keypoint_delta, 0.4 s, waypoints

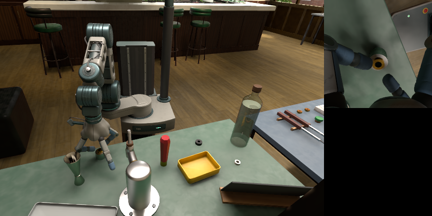R -235 600 580, 0 100 0, 79 0 62, 30, tips 0 -25 127, 122 0 140, 0 25 128, -122 0 140. Base. Camera 1556, 2 55 84, 100 -4 0

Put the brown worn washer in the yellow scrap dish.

R510391467500500493500500506t500500500i502500498m500500500r498500498 B500500500
